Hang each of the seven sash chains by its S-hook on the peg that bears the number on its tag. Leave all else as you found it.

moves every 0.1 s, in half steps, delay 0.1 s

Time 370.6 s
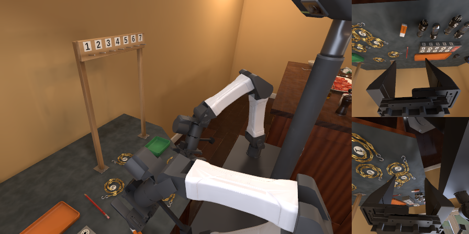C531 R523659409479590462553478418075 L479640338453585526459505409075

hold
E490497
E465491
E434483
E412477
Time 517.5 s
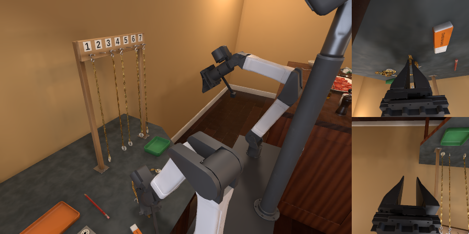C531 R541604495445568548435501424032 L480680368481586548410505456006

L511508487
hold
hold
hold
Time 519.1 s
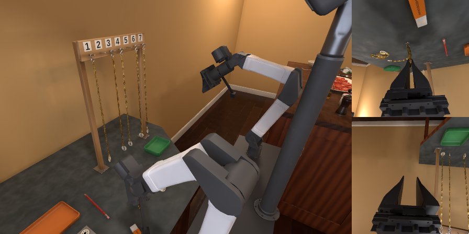C531 R541604495445568548435501424032 L469661369481579559409509459006

L448436514515506505500
L456446512513508506500
L474470508507510505500
L494496506501510502500
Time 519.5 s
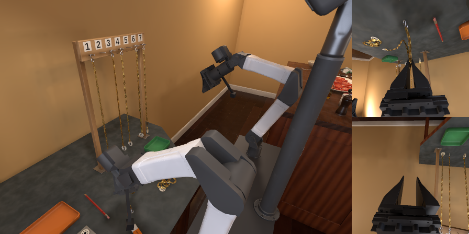C531 R541604495445568548435501424032 L461651372480573566407508463006

L516524504495510499500
L528540500492508498500
L540550502489510497500
L545552502488510495500
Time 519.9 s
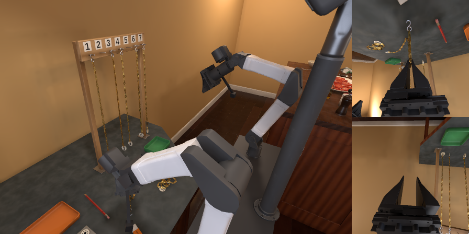C531 R541604495445568548435501424032 L465657372486576563405508470006

L548552503489510497500
L551554501489510497500
L556554500487510498500
L556552500487508498500
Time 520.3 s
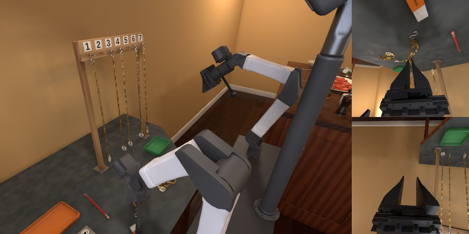C531 R541604495445568548435501424032 L474666372492580559404508475006

L557550502488508500500
L555548503488510500500
L555542503491510501500
L551536501493508500500
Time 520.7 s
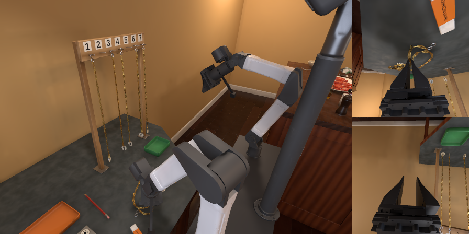C531 R541604495445568548435501424032 L485675373496585553402507481006

L548526500493506500500
L541520499
L531514501497504499500
L521510500497502499500
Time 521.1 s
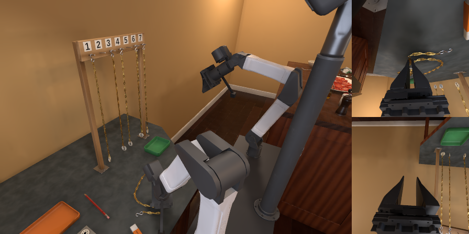C531 R541604495445568548435501424032 L494680373498587550401506485006

hold
L506504499
hold
hold
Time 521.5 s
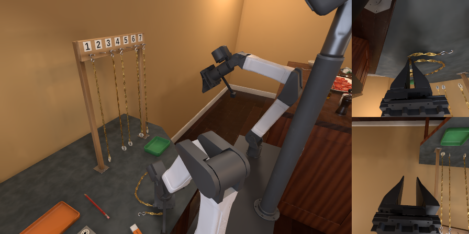C531 R541604495445568548435501424032 L495681373498587550401506486006

hold
hold
hold
hold
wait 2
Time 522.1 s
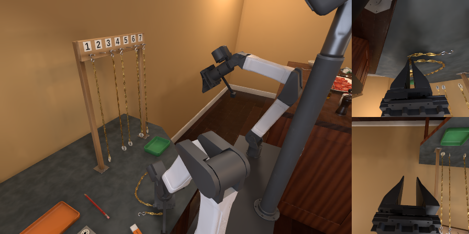C531 R541604495445568548435501424032 L495681373498587550401506486006

hold
hold
hold
hold
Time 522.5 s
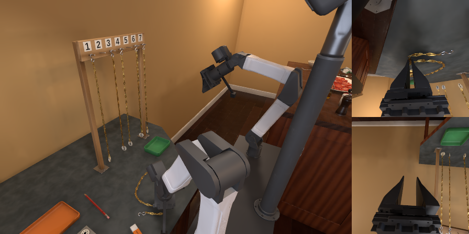C531 R541604495445568548435501424032 L495681373498587550401506486006

hold
hold
hold
hold
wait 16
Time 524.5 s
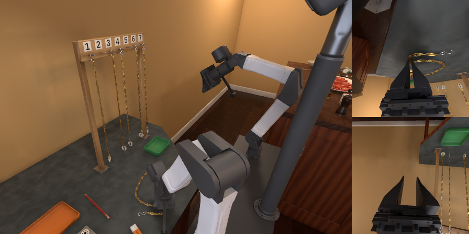C531 R541604495445568548435501424032 L495681373498587550401506486006

hold
hold
hold
hold
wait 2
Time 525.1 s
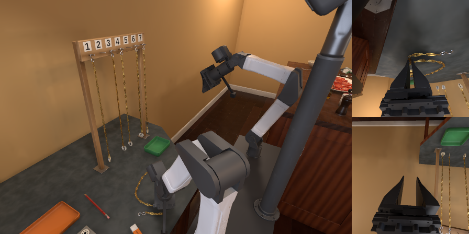C531 R541604495445568548435501424032 L495681373498587550401506486006

hold
hold
hold
hold
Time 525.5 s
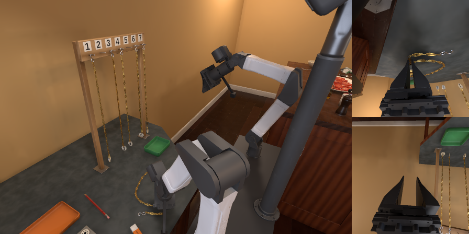C531 R541604495445568548435501424032 L495681373498587550401506486006

hold
hold
hold
hold
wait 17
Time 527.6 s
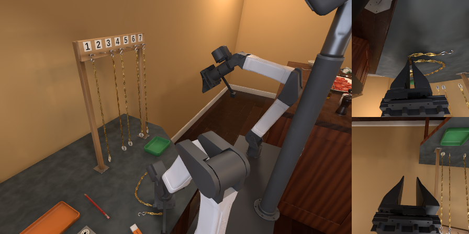C531 R541604495445568548435501424032 L495681373498587550401506486006

hold
hold
hold
hold
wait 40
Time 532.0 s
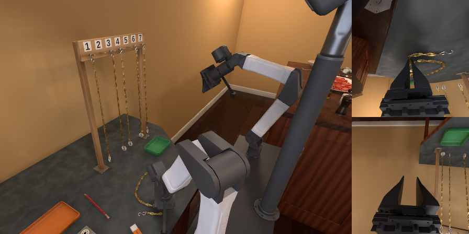C531 R541604495445568548435501424032 L495681373498587550401506486006

hold
hold
hold
hold
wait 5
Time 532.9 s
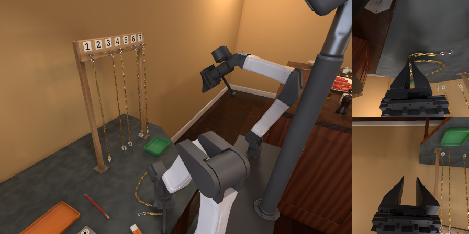C531 R541604495445568548435501424032 L495681373498587550401506486006

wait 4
L502502499500500500518
hold
hold
hold
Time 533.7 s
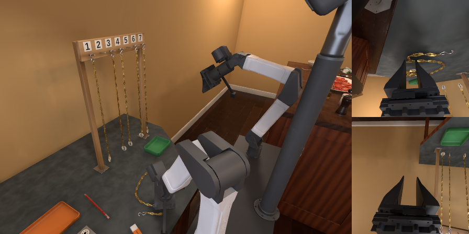C531 R541604495445568548435501424032 L495681373498587550401506486024

L502502499498500501507
hold
hold
hold
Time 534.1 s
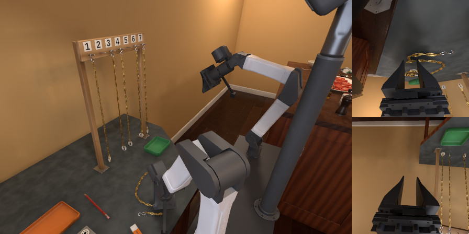C531 R541604495445568548435501424032 L496681373498587549401505486031

L502500499
L501494497
L501488497499498498500
L497480499499494498500
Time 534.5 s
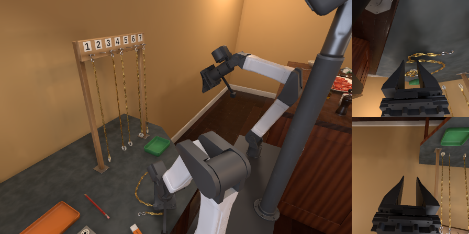C531 R541604495445568548435501424032 L496680373498587549401506485031

L492476502497488499500
L487474501495478499500
L481476499491468496497
L478484499490458494500
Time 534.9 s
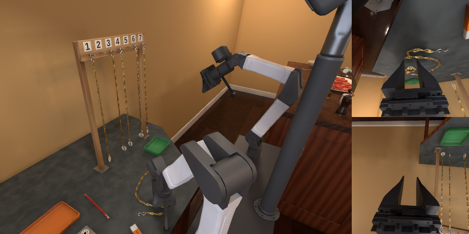C531 R541604495445568548435501424032 L494676373494589546403507475031

L475490496488450495500
L474496494486444496500
L474500494486444496500
L471500494490442499500
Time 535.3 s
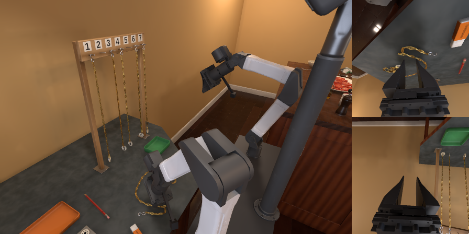C531 R541604495445568548435501424032 L489674372482593533421506439028

L473500493491444501500
L473498493492444502500
L472498495493444504497
L474498494495444507500
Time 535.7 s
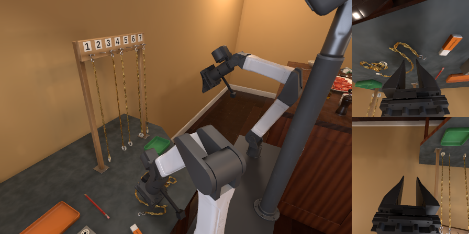C531 R541604495445568548435501424032 L483674371470594518449501414025

L473498493496446509500
L472498491498446508500
L474498494499448510500
L476500495501450513500
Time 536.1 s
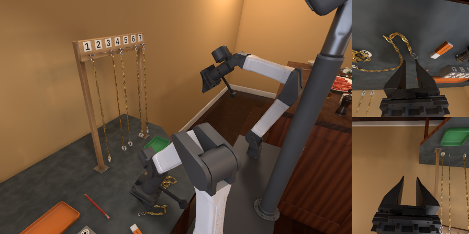C531 R541604495445568548435501424032 L479674369461592504484497401025

L475500493499454514500
L481502495501462513500
L485502497502472511500
L490504499501480509500
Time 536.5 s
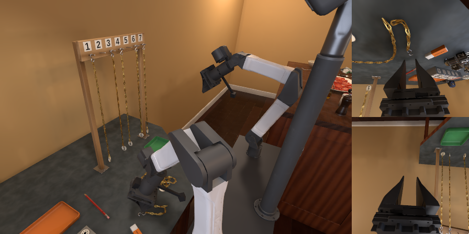C531 R541604495445568548435501424032 L475674368453588493511498401025

L495506499499488505500
L497504499499494503500
hold
hold
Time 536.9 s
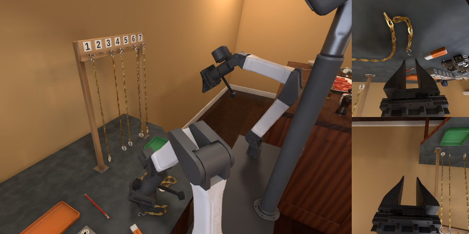C531 R541604495445568548435501424032 L474675368451587490516498401025

L496510505500506493500
L492520507500510488500
L495526503
L500524496499502498500
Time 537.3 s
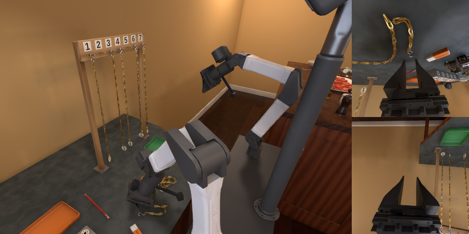C531 R541604495445568548435501424032 L473678369455589492512497401025

L502520496498498501500
L500518496
L501516497
L502514499499500503500
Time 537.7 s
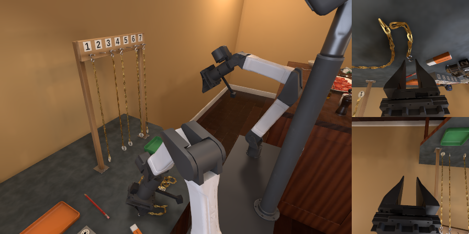C531 R541604495445568548435501424032 L473681368455589492513497401025

L501512497498498501500
L502510496
L506510494497500499500
L508512491496500498500
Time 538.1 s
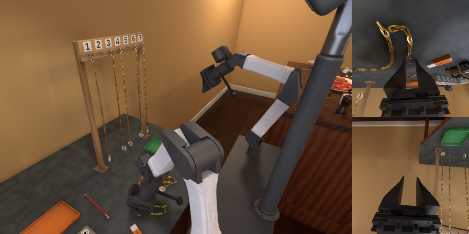C531 R541604495445568548435501424032 L474682368454588491513497401025

L508514491
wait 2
L509514492498500497492
L509514495498500497485
L510514494495500496500
L509514492495500496496
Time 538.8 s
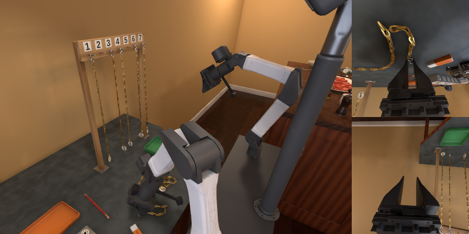C531 R541604495445568548435501424032 L473682368454588492513497401013

hold
L509514492497500495496
hold
hold
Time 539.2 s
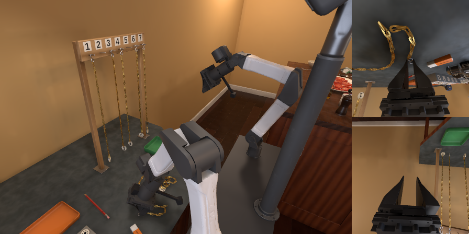C531 R541604495445568548435501424032 L473682368454588491513497401013

hold
L509514492
hold
L510510494
L510506494
L509494492
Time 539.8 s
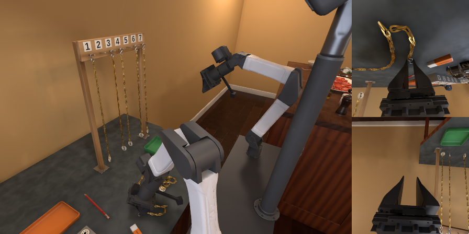C531 R541604495445568548435501424032 L473682368454588491513497401013

L509476495498502497500
L506448506503508501500
L499422519508514507500
L495398531511522515500
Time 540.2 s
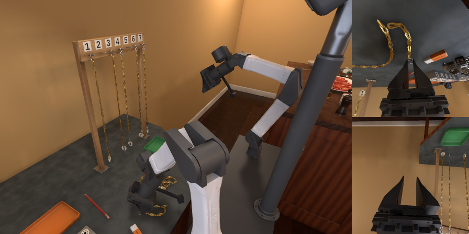C531 R541604495445568548435501424032 L474674368453588493509497400013

L494382538513530518500
L495370540513534523500
L495366540512536525500
L494360542513536527500
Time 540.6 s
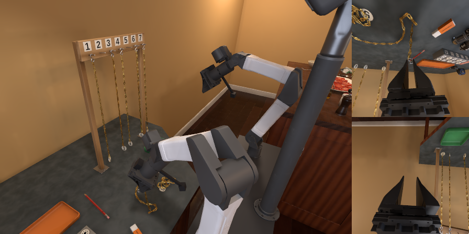C531 R541604495445568548435501424032 L473653375443582510490506401013

L494358545512534530500
L493356543513532531500
L495356544513530534500
L493354543513528534500
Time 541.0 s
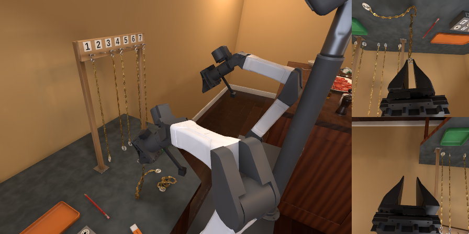C531 R541604495445568548435501424032 L472622386432565535463510408013

L494356545511526535500
L491356544512524537500
L494354545513524539500
L493352543514520540500
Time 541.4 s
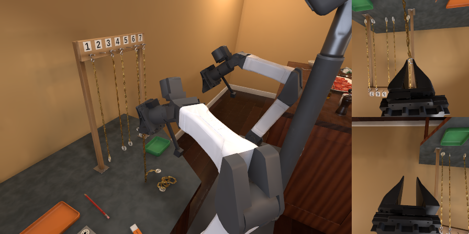C531 R541604495445568548435501424032 L471599394428548550447507416013

L493350543514518540500
L491352544514516540500
L491354544514512540500
L491360544516508539500
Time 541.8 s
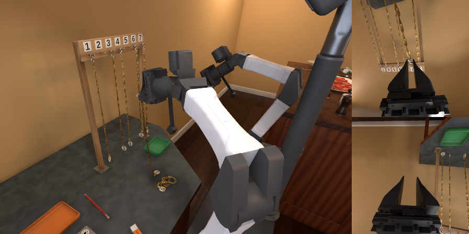C531 R541604495445568548435501424032 L470571402425524562436499423013

L488370544516506537500
L482392540514504533500
L475414537515500530500
L471442538515498526500
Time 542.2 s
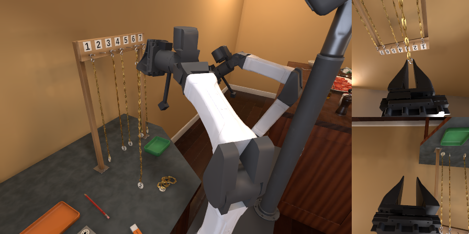C531 R541604495445568548435501424032 L467549411425501566434491425013

L466466538515496519500
L459484537516494516500
L456494537515494514500
L456500537515494514500
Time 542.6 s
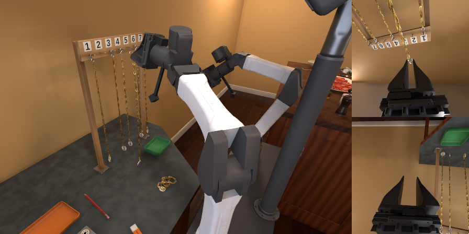C531 R541604495445568548435501424032 L460545418424486563438490422013

L456502537515494514500
L456504537512494514500
L455506538512494514500
L453506539511496512500
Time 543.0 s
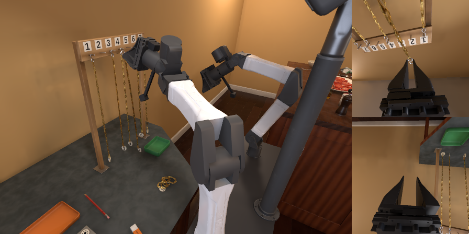C531 R541604495445568548435501424032 L450547426422473557443492418013

L452504537510498510500
L455498530509498508500
L464496521
L471494514505500504500
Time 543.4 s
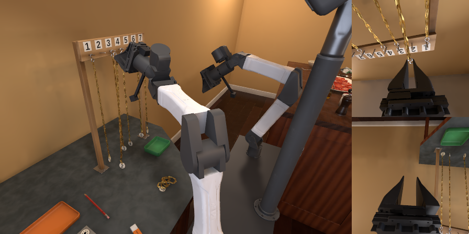C531 R541604495445568548435501424032 L442549433422468554445493417013

L481494511
L490492506
L495492503504500502500
hold
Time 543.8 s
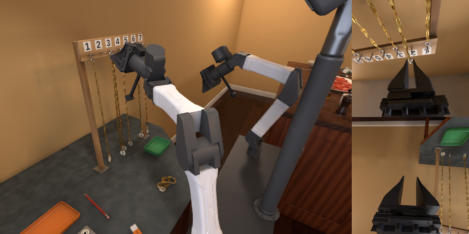C531 R541604495445568548435501424032 L439549434422467554445493417013

hold
hold
hold
hold
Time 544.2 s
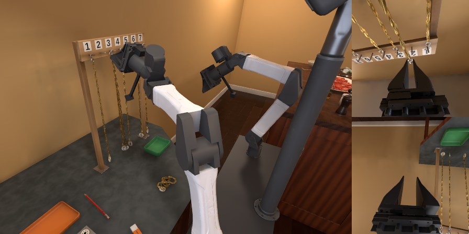C531 R541604495445568548435501424032 L439549434422467554445493417013

hold
hold
hold
hold
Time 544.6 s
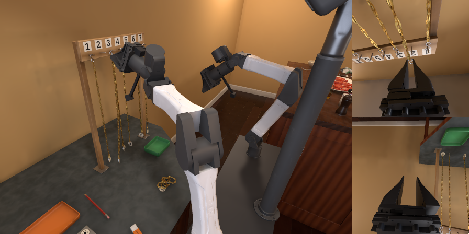C531 R541604495445568548435501424032 L439549434422467554445493417013

hold
hold
hold
hold
